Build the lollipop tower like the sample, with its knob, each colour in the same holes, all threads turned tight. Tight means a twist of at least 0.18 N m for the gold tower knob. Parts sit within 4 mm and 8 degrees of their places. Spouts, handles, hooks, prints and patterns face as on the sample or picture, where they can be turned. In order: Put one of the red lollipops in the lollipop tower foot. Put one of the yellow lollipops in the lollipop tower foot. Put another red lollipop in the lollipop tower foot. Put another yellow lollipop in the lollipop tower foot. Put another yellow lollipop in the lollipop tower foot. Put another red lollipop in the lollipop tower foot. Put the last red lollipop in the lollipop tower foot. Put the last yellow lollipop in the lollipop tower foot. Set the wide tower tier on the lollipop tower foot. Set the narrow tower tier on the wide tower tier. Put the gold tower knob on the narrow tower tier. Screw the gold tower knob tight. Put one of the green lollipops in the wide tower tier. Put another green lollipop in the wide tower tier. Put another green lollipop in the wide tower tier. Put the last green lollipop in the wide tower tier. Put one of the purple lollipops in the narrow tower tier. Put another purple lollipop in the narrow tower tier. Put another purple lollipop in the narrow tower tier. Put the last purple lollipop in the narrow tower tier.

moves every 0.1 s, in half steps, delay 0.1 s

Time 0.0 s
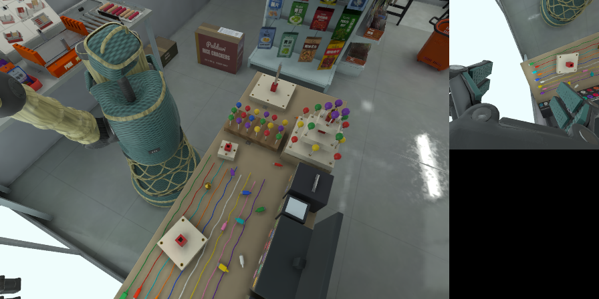C559 R395611234501600500591499542112e359594341

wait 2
R501500502
Re499492503
hold
Re497482507
Re497478507
Re497474507
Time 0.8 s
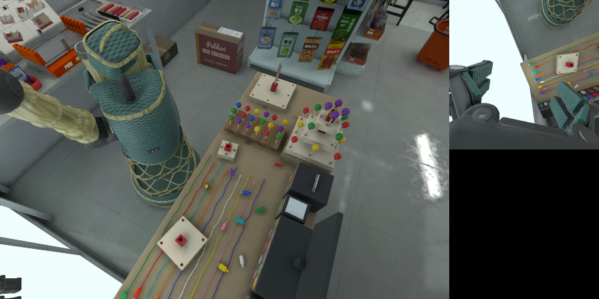C559 R395611234501600500591499542112e359592342

Re497476507
Re497472507
R500502500e495470508
Re496466509
Re496464509
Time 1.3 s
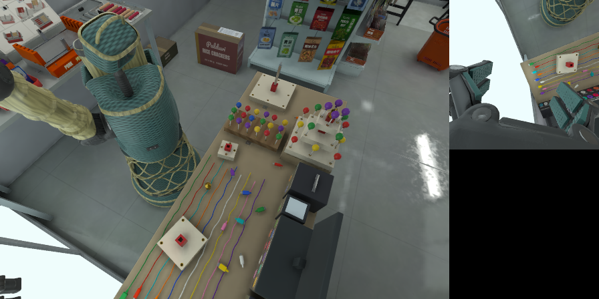C559 R395611234501600500591499542112e358585344

Re496462509
Re495460508
Re495458508
Re497456507
Re497456507
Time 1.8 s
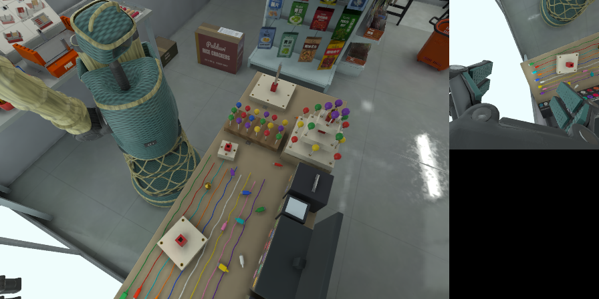C559 R395611234501600500591499542112e357574346

Re497456507
Re498456504
Re498456504
Re498456504
Re499456503
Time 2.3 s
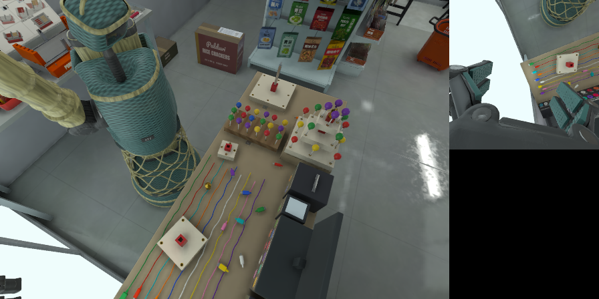C559 R395611234501600500591499542112e356562347

Re498456501
Re498458501
Re498460501
Re500460500
Re499460498
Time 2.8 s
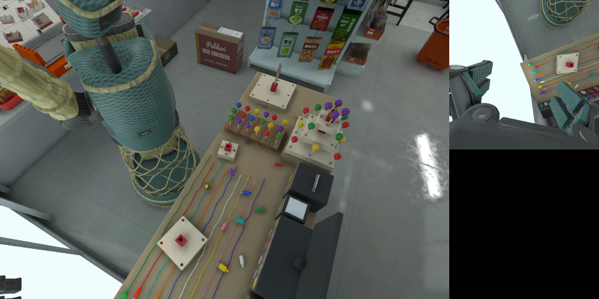C559 R395611234501600500591499542112e356551347

Re499460498
Re501460497
Re501460497
Re501460497
Re501460494
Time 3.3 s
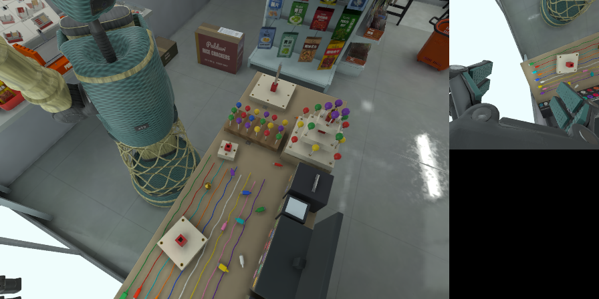C559 R395611234501600500591499542112e356540347

Re501460494
Re501460494
R501498502e501460494
Re501462494
Re501468494
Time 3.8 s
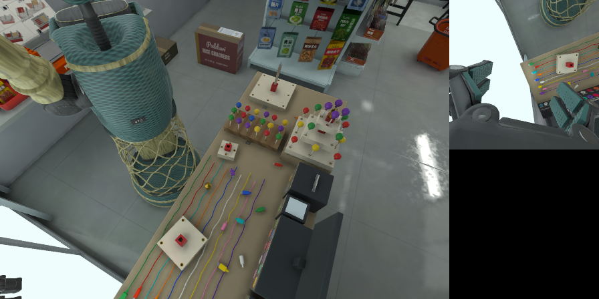C559 R395611234501600500591499542112e356529345

R500498500e501474494
Re501478494
Re502480496
Re501482497
Re501484497
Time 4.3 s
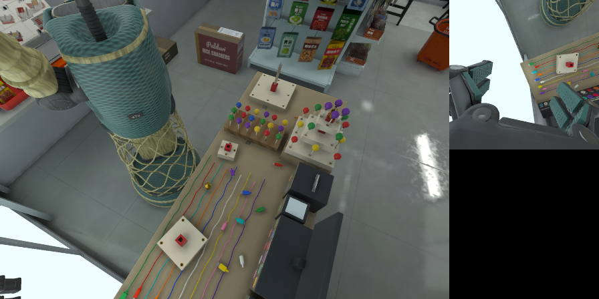C559 R395611234501600500591499542112e357522343

hold
Re501490497
hold
hold
R501498502
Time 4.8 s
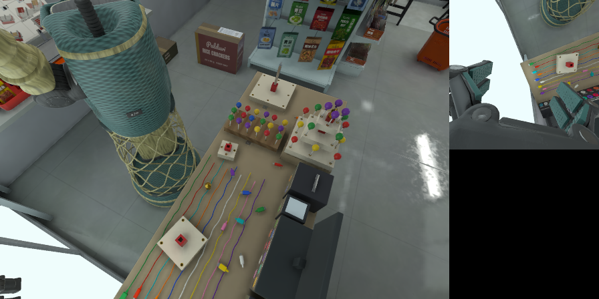C559 R395611234501600500591499542112e357518342

hold
hold
hold
B500500501
B499500505
B498500513
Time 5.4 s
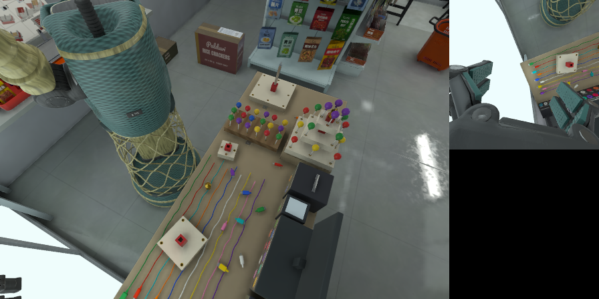C559 R396611234501600500591499542112e357519342

B496500522
B495500530
R504500502 B494500538
B492500545
R503500501500498500500 B491500552
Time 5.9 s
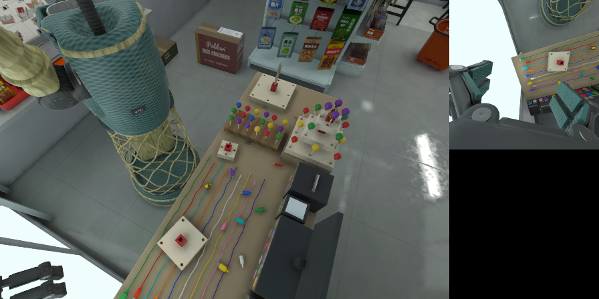C559 R416611238501600500586499552112e365519342

B490499558
R503498501 B489499564
B489499569
R502498503 B488499573
B487499576
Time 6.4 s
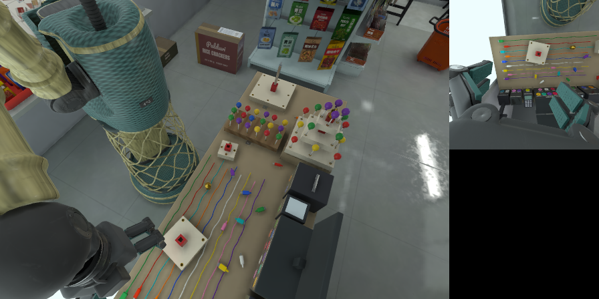C559 R459611255501600500570499571112e383519344

B486499579
R501498502 B486499581
B486499582
B486499583
B486499582
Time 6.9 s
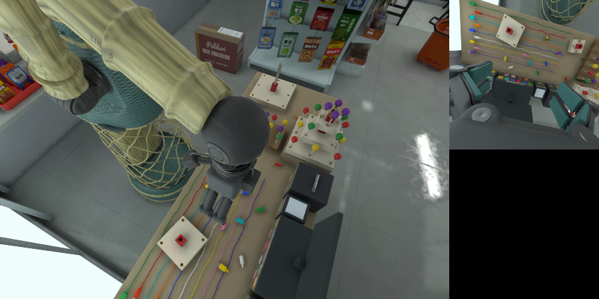C559 R505611292501600500546499589112e406519353

B487499580
B487499577
B487499575
B488499571
B489499566
